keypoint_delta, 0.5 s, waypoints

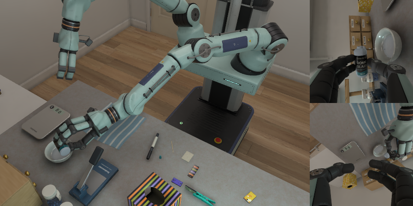R -344 609 795, -28 91 -32, 37 -20 -91, 34, tips 0 -29 159, 15 28 160, -15 27 160. L -314 739 577, -81 14 -57, 9 99 12, 29, tips 0 25 176, 15 -26 178, -15 -26 178. Camera 843, 0 69 73, 100 0 0

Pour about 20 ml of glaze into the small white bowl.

R500500500502499496499501504t500500500i500500499m500500500 L490495514485479518501514503t500476490i500517495m500520493
